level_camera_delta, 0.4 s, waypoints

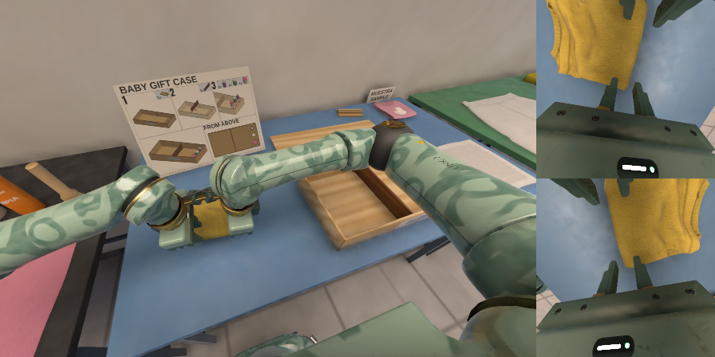R -79 439 238, -14 98 13, -22 -16 96, 27. L -177 437 216, 7 98 19, 21 18 -96, 27. Base. Head -18 48. Camera 495, 0 74 67, 100 0 0

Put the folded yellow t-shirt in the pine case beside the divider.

R497529507 L499530504 B500500500
